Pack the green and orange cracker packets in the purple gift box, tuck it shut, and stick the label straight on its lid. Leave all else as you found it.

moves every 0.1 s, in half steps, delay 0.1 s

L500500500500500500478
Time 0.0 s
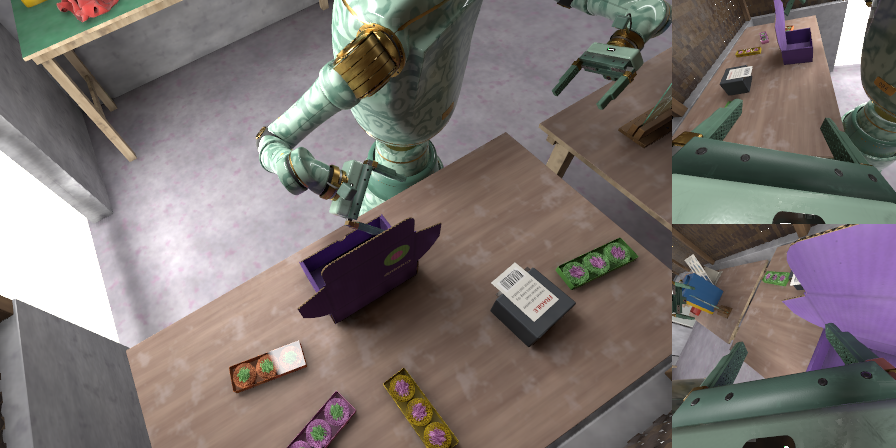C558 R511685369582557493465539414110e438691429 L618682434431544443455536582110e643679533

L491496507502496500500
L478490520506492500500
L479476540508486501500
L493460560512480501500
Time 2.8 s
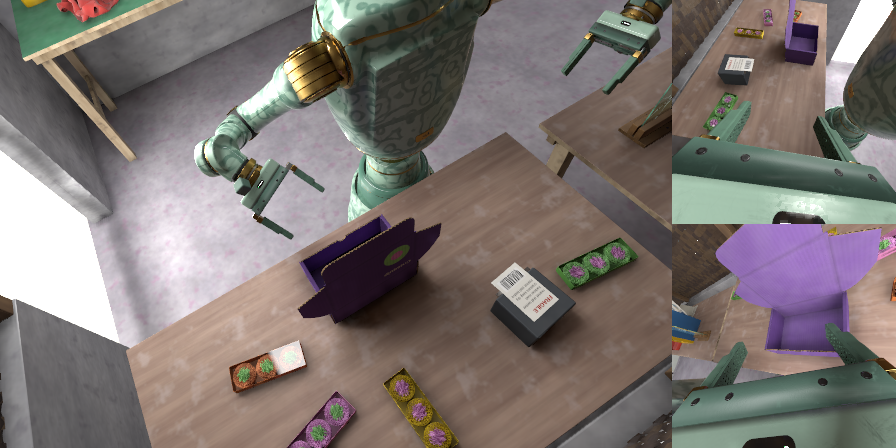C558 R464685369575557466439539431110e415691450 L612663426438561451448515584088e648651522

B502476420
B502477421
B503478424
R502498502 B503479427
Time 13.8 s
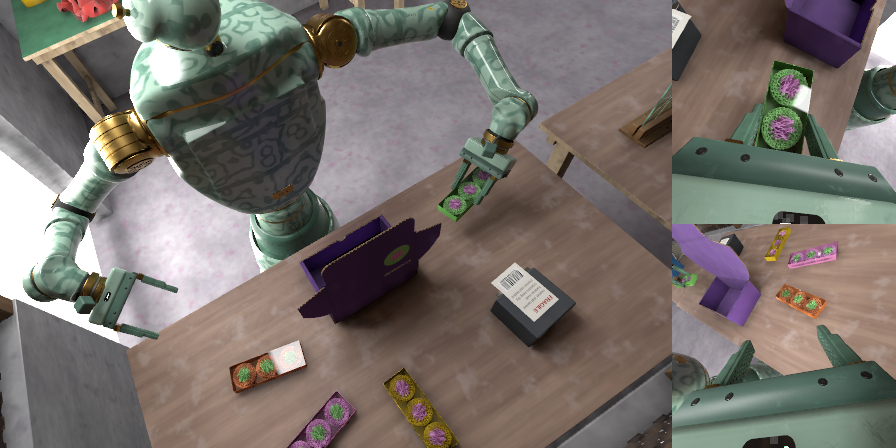C558 R390698320577563488467522408088e315688386 L551714393456579458432500573056e553657483

R561532467487468509500 L397478459498510502500
R563534467489468509500 L395482457498510502500
R561534467489468509500 L395486455500510502500
R557534469487468509500e537486417 L398490451500510500500
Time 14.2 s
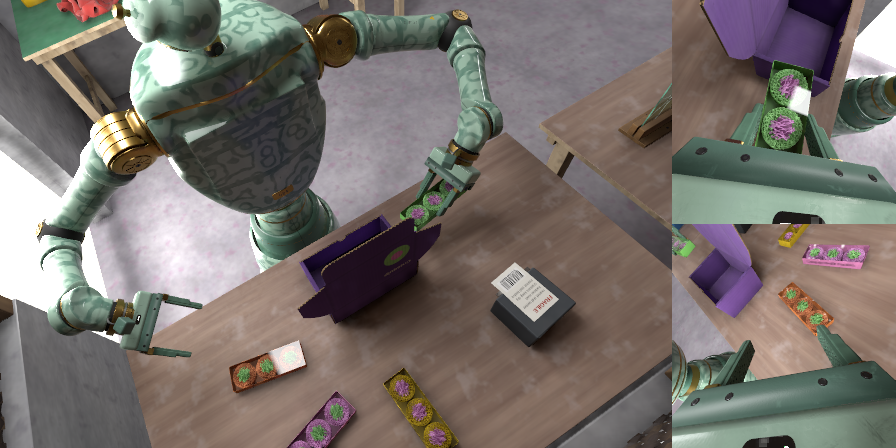C558 R403706313573568502490513401088e317684366 L529709385452579462437500578056e553664478

R555532468487468509500e548496424 L398492449498508500500
R557532469487468509500e558502428 L400496450498508500500
R557532469487468507500e566508435 L402498448500508500500
R555530468489470507500e569512443 L402500446500508500500
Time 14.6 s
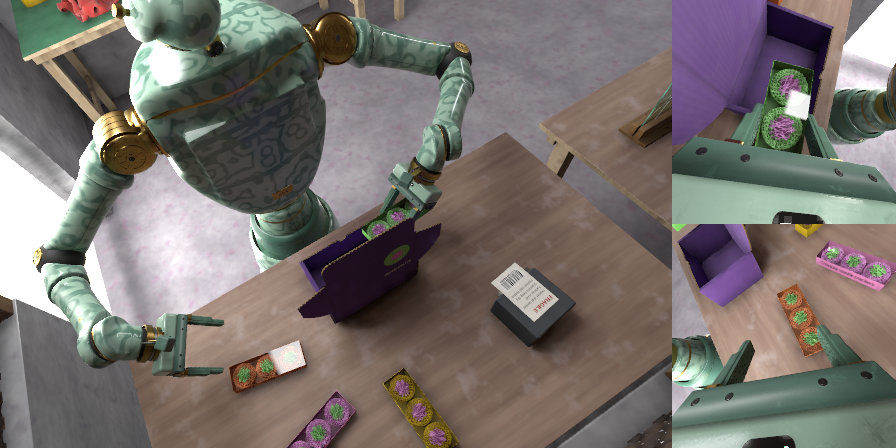C558 R415714306566574513514505401088e327682348 L507708374450579465443500582056e552675463

R544524476491478507500 L404502444498508500500
R534516483494484505500 L410502446498508500500
R517508491496492502500 L427500460498506500500
L450500472500504500500
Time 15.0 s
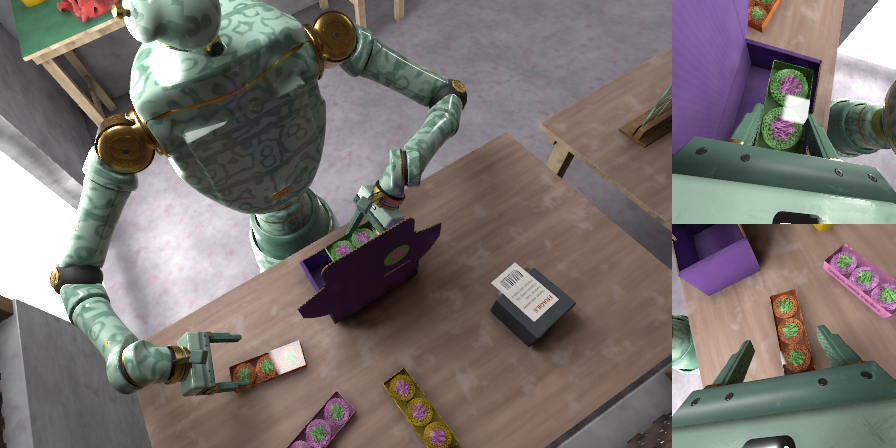C558 R424720300558579520531501405088e340684338 L486709362448579468448500585056e546684442

L475500486
L492500497
hold
hold
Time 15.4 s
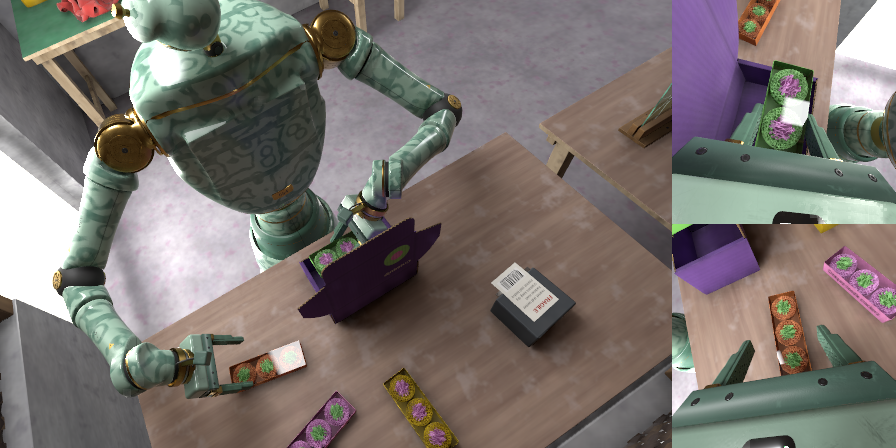C558 R425720299558579520532500405088e341684338 L479709358447579469449500586056e543685435

hold
hold
hold
L500500502
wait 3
L505520492
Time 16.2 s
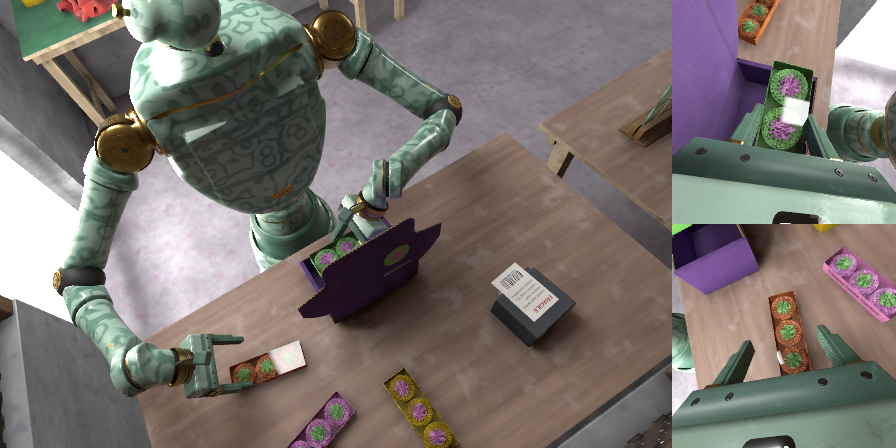C558 R425720299558579520532500405088e341684338 L479709358447579469449500586056e543685436

L509542483498502500500
L510558481
L507568483
L503576490500500500500
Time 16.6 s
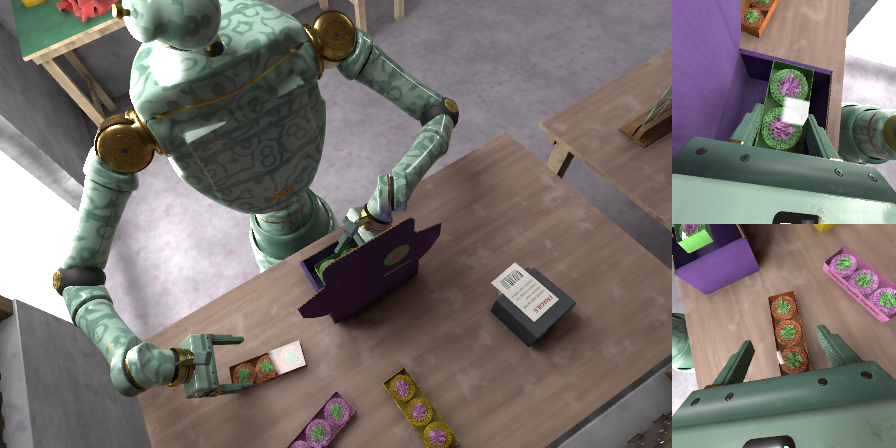C558 R425720299558579520532500405088e341684338 L481719355447579469450500587056e542688436

L502572498
L500558502
L500542502
L500528500
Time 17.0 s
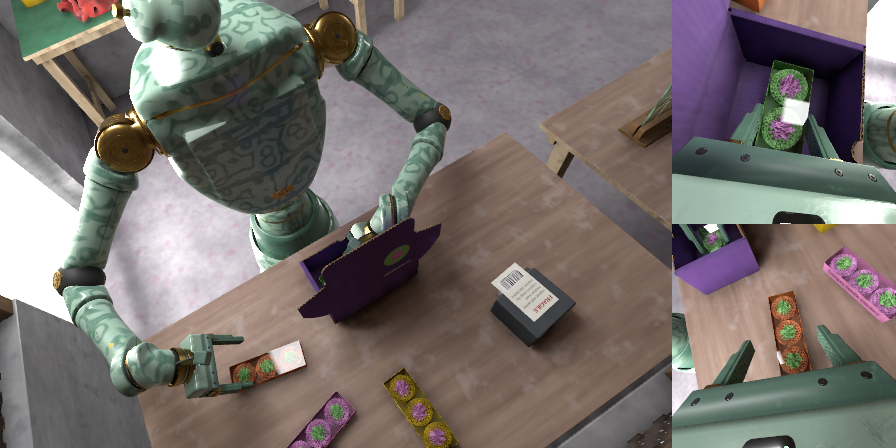C558 R425720300558579520532500405088e341684338 L481733354446579469450500587056e538693438

L500520502
L500510502
L500504500500500500517
hold
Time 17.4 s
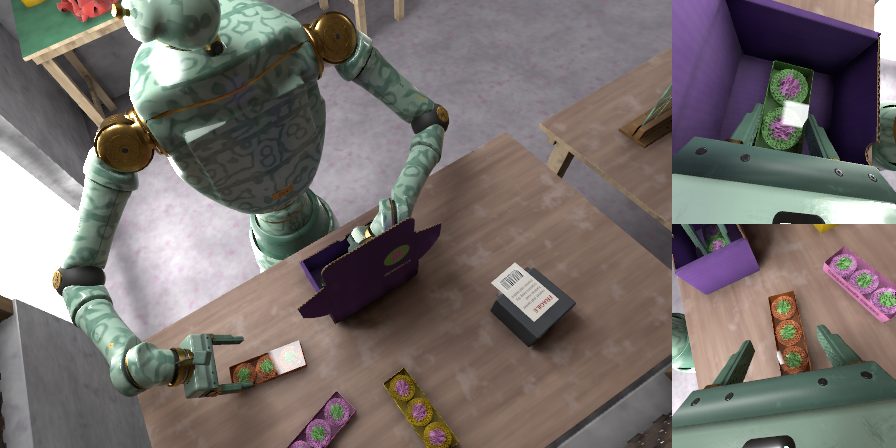C558 R425720299558579520532500405088e341684338 L481737354447579469450500587056e537694438

hold
hold
hold
hold
R498508500 L506480504e504498504
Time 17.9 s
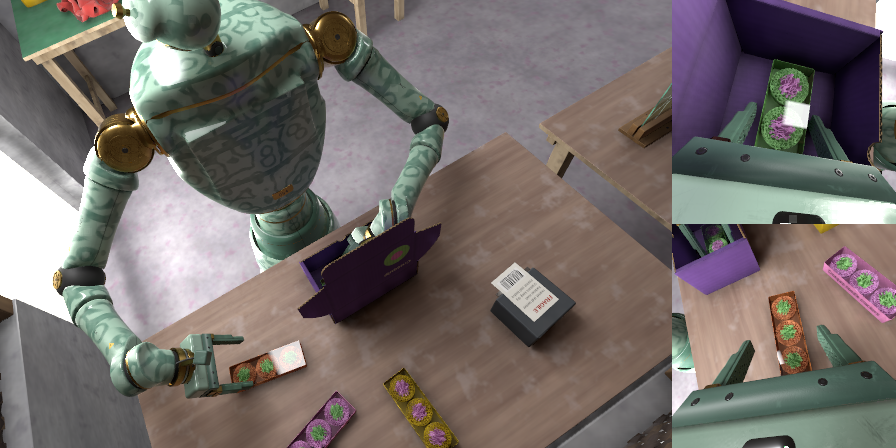C558 R425720300558579520532500405088e341684338 L481737354447579469450500587073e537694438

R494516498 L511458509
R494512498 L517438513
R498504500 L523422518
L524410526500500502500
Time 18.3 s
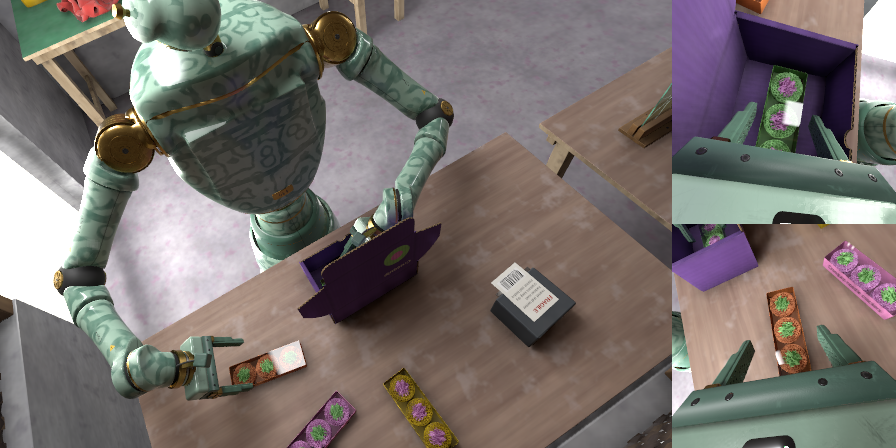C558 R424722299558579520532500405088e340685339 L484727356447579469450500587074e540692440

L527406532
L539412543498500506500
L550424550495500512500
L560430553493502513500
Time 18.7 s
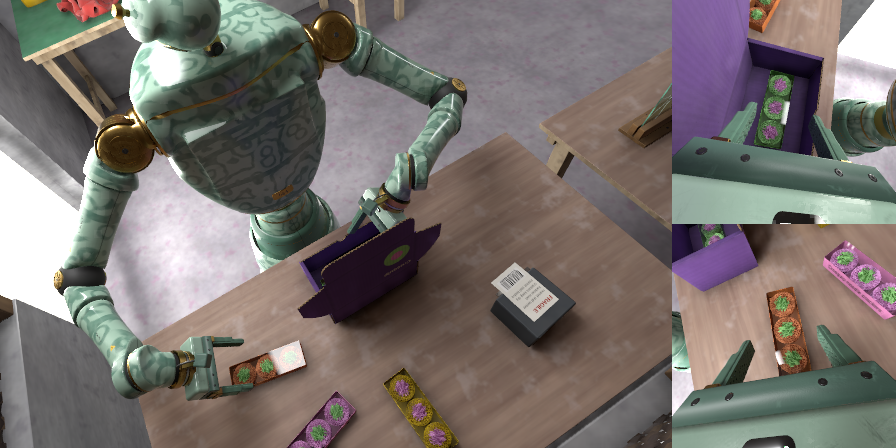C558 R424722299559579520532500405088e341685339 L492708364445577467450500586074e547683446

L564432551493502513500
L569430542493500513500e515460563
L572428530495500512500
L574426508495500512500
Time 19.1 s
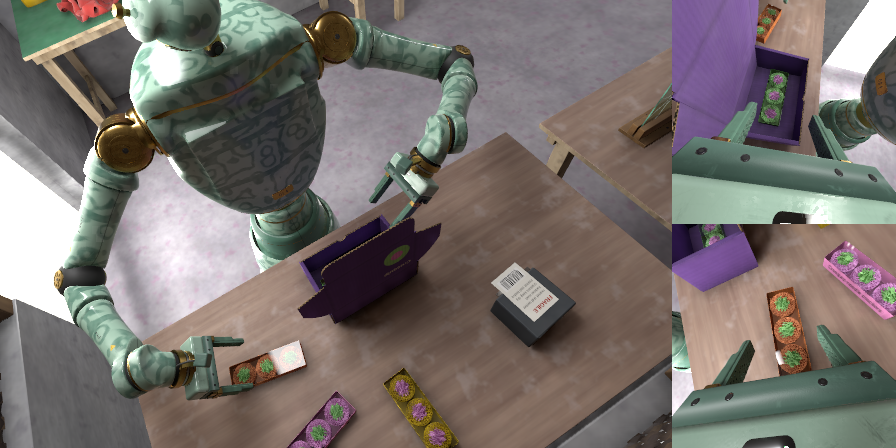C558 R424722299559579520532500405088e341685339 L504695373439571464450501587074e553673462

L573428486495500512500
L570438460495500510500
L565450437495500508500
L561470421495500508500
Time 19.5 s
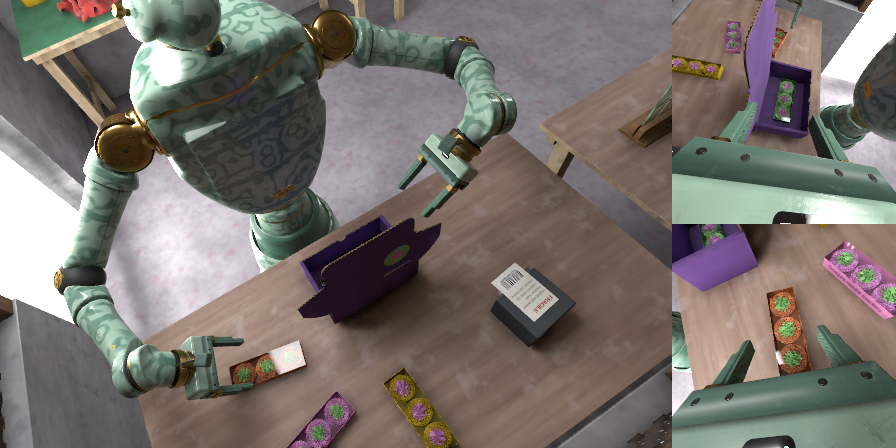C558 R424722299558579520532500405088e340685339 L521679369433563461450500587074e555667461

L559490415495500508500
L561512419496500506500
L560530429496500504500
L550534450496498504500
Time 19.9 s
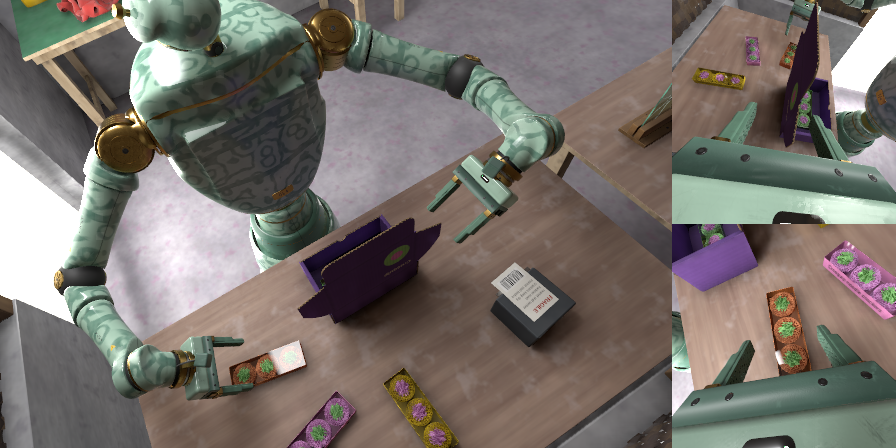C558 R424722299558579520532500405088e341685339 L533677354429558460451500587074e555666443

L535530471
L519518488
hold
L500502500500500500500
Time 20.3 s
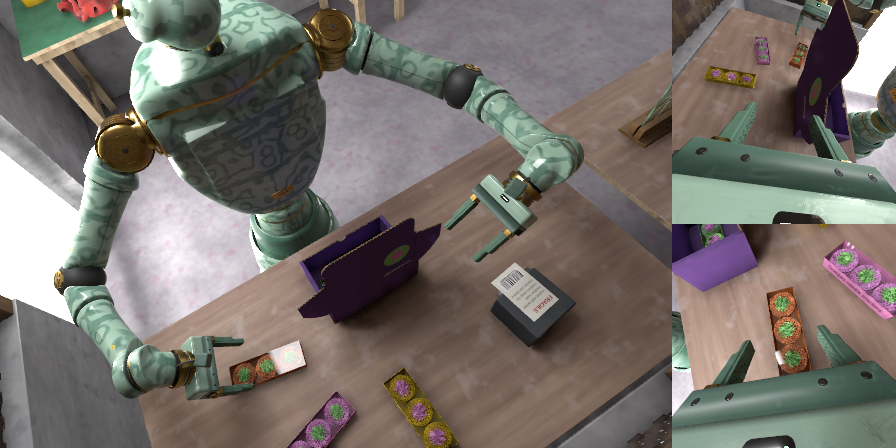C558 R424722299558579520532500405088e340685339 L541682346428556459450500587074e553666434

hold
L500500500
R502502502
R512518503
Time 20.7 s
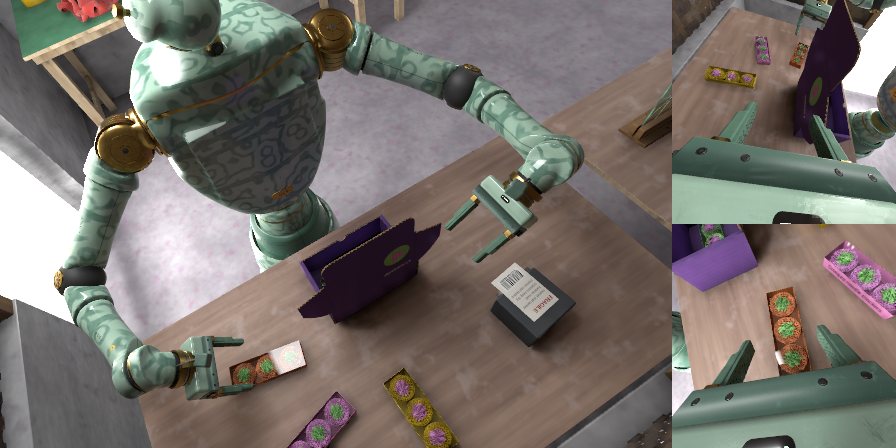C558 R424722299558579520532500405088e340685339 L541683346428556459451500587074e553666434

R522534506
R528546506
R529550508
R527544508
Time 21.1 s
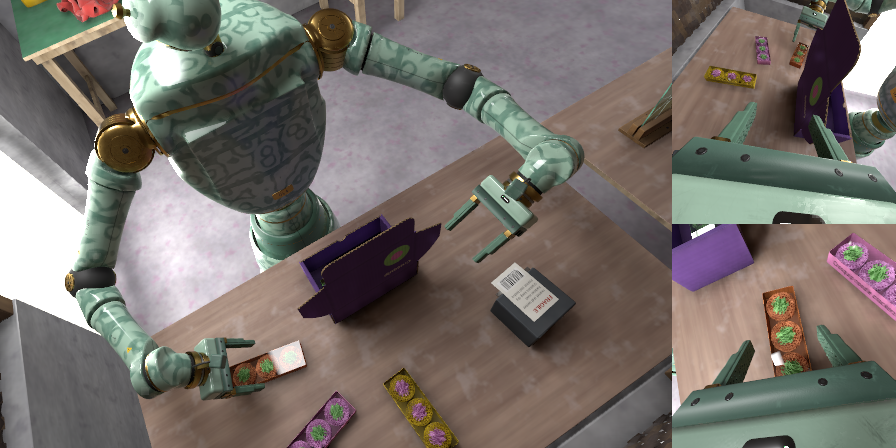C558 R429731300558579520532500405088e344688339 L541683346428556459451500587074e553666434

R521538508
R518530505
R514526505
R510514505
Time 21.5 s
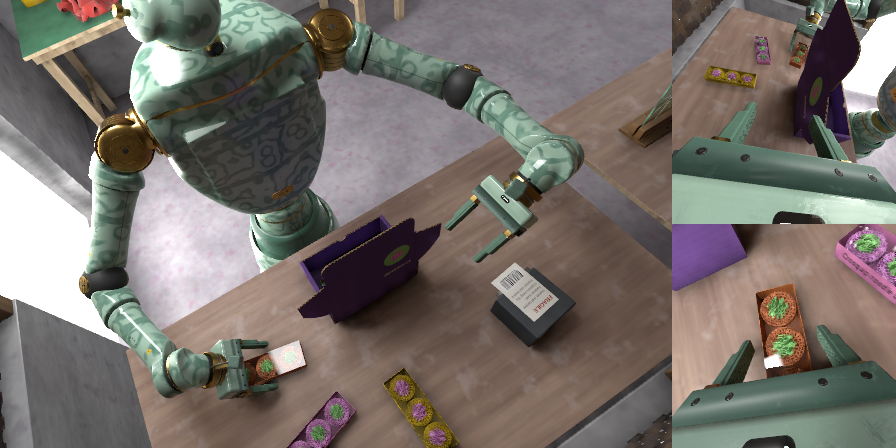C558 R434739302558579520532500405088e349692340 L541683346428556459451500587074e553666434

R502504502
hold
R500500500500500500465
R500500500
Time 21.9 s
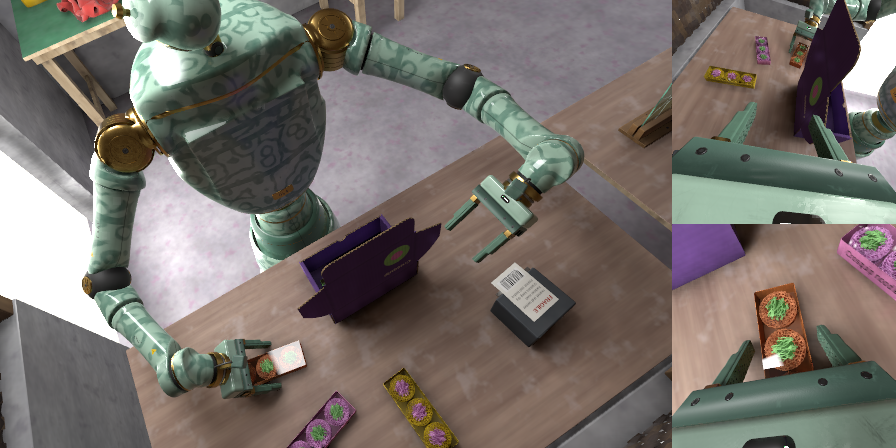C558 R434740302558579520532500405088e350693340 L541683346428556459451500587074e553666434

hold
hold
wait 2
R500476502
R498452504
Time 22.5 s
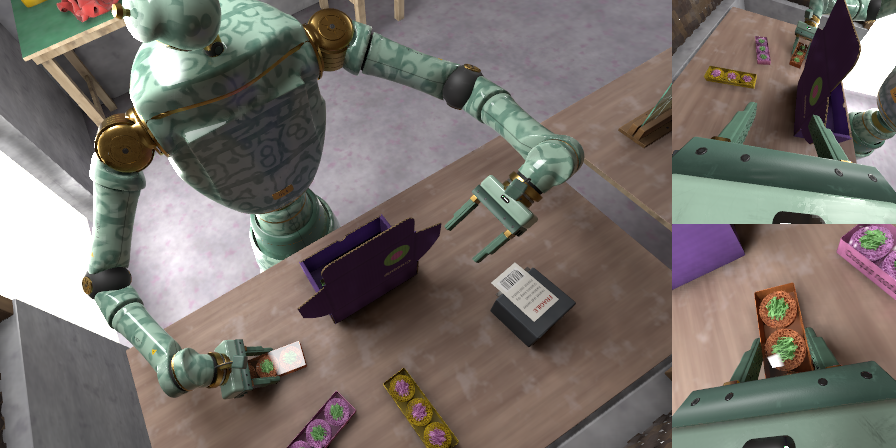C558 R434740302558579520532500405057e350693340 L541683346428556459451500587074e553666434

R493434511500498500500e482482495
R488426527500496500500e474480498
R477434556500494500500e457480509
R475446582500492500500
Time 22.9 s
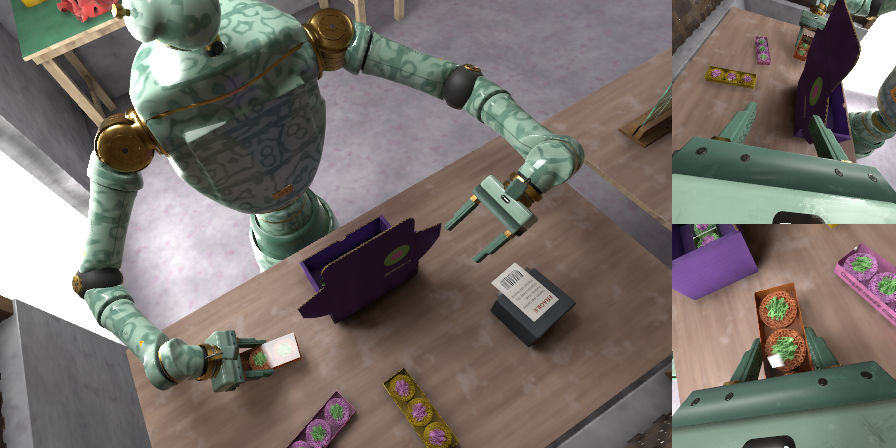C558 R433727304558579520533500406057e346689339 L541683346428556459451500587074e553665434

R494448594502490500500
R518446594502490500500
R547452586502490500500
R568460578502492498500e556524482
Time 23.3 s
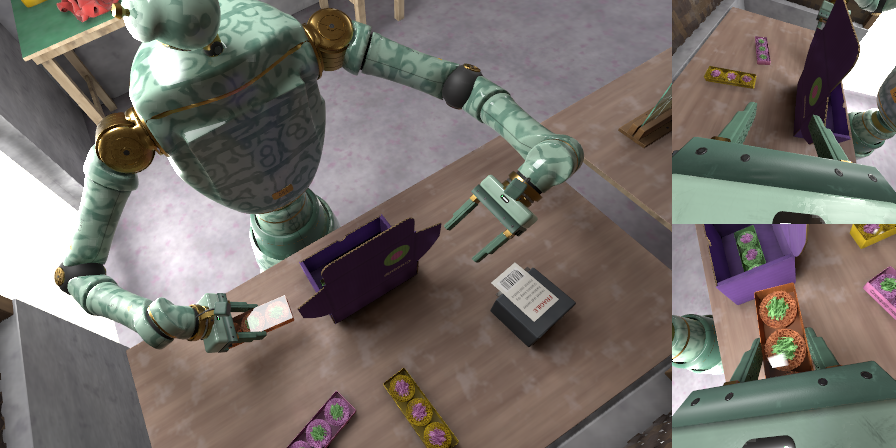C558 R432717320557579522538499407057e338687342 L541682346428556459451500587074e553665434

R581470569502492498500e576530480
R585480565500494500500e586528481
R587488563500494500500e592524483
R589494563500494498500e595524490
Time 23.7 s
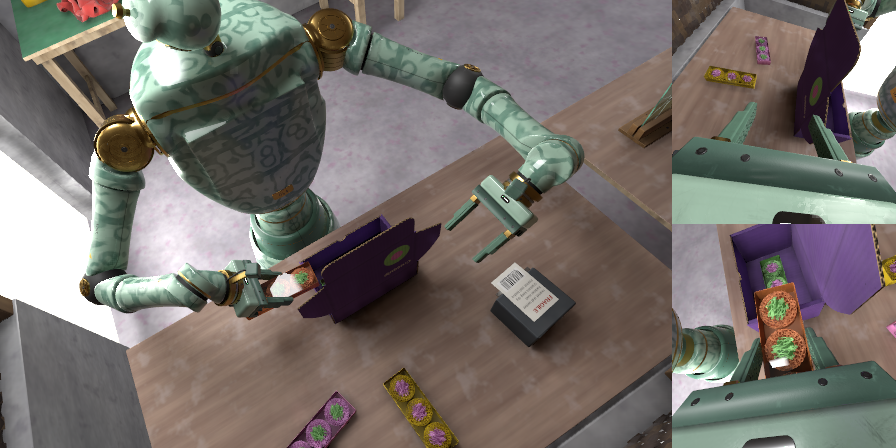C558 R449709338555579526543500410057e353692337 L541683346428556459451500587074e553665434

R589500561500494498500e595522498
R589504561500494498500e596518506
R589508561500494498500e593516512
R583512559500496500500
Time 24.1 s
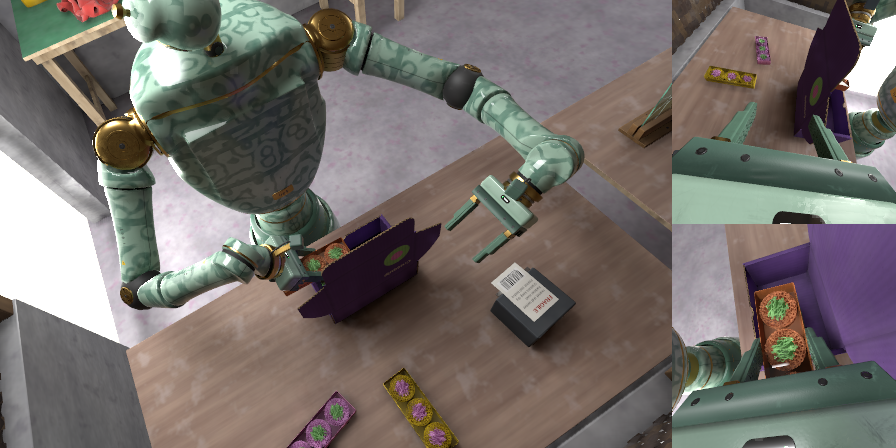C558 R469709351554579529547500412057e374696336 L541683346428556459451500587074e553665434

R566510548500498500500
R545506534500498498500e540494501
R521504518e516492495
hold
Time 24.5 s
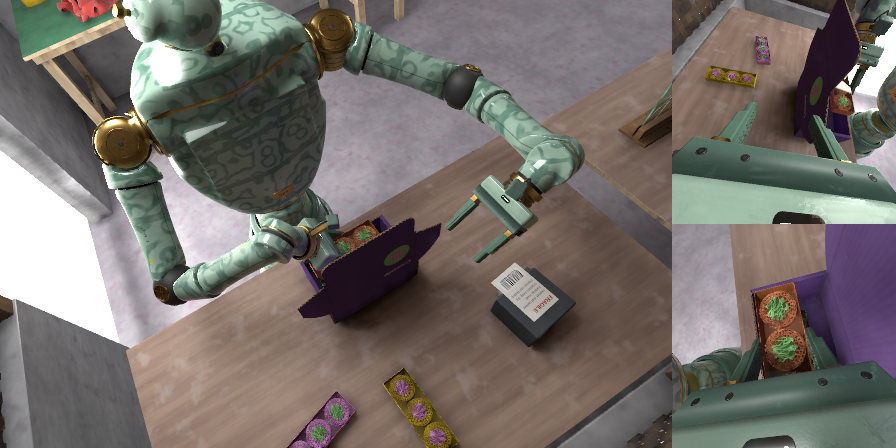C558 R483712361553579530550500413057e389697338 L541683346428556459451500587074e553665434

hold
hold
R502516494
R507534487
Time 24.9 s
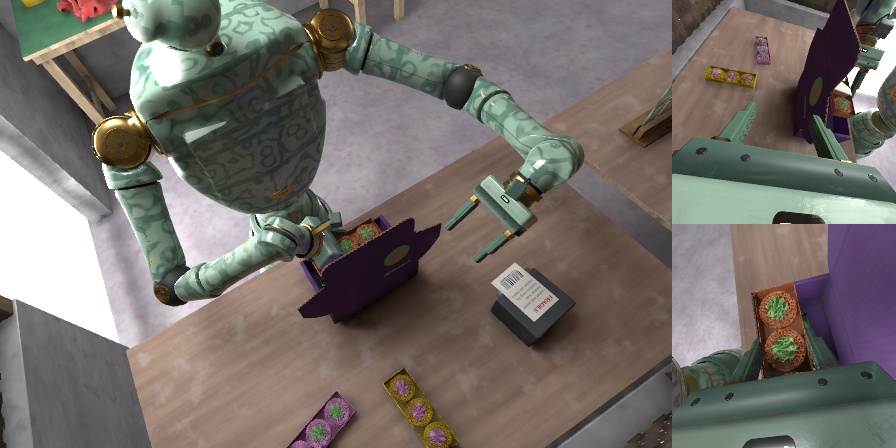C558 R485712362554579531550500413057e389697338 L541683346428556459451500587074e553666434

R509548485
R509556485
R505558490
R500554496
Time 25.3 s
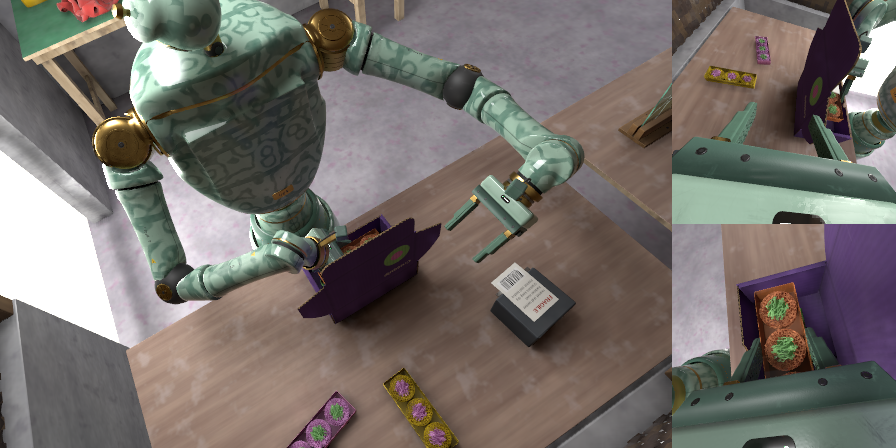C558 R486722359553579531550500414057e388699340 L541683346428556459451500587074e553666434

R500542500
R500528500
R500520500
R500516500
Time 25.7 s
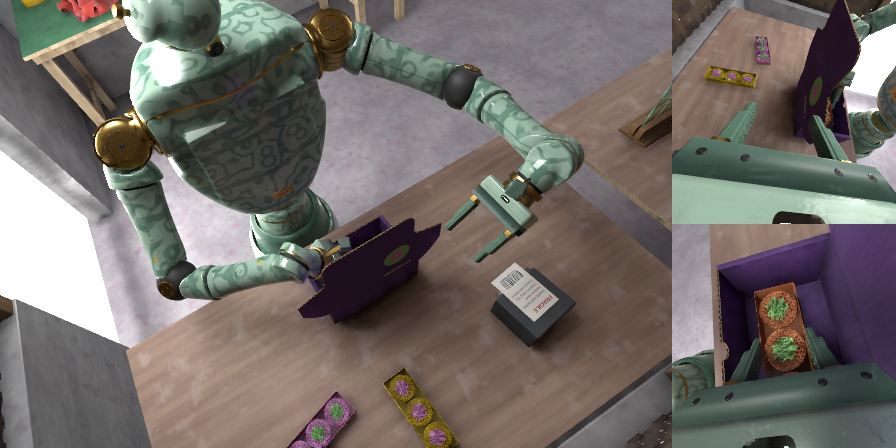C558 R487732358553579531550500414057e387702343 L541683346428556459451500587074e553666434

hold
R498502500500500500517
hold
hold
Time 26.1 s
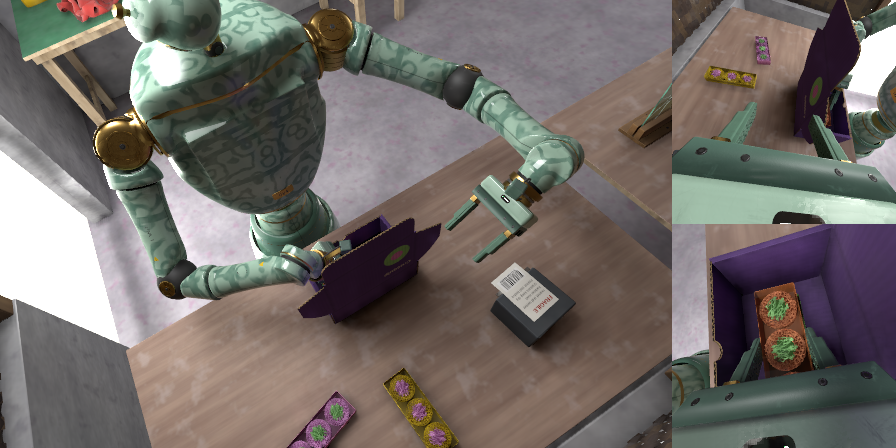C558 R487734358553579531550500414059e386703344 L541683346428556459451500587074e553666434

hold
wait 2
R494480498e498498498 L498496502
R486458495 L496494504500498500500
R476442494 L496496504
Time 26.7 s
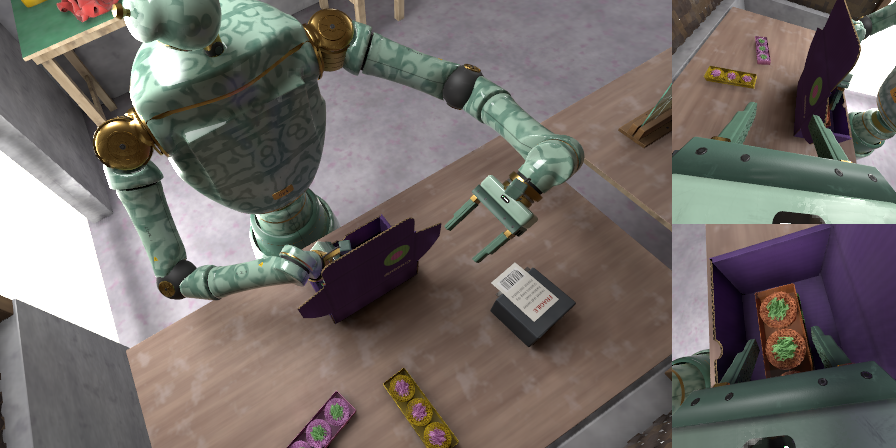C558 R486732358553579531550500413074e386703344 L541682346428556459451500587074e553666434

R469430491500500500481
R458422493
R448416496
R438418495502498496500e458476476
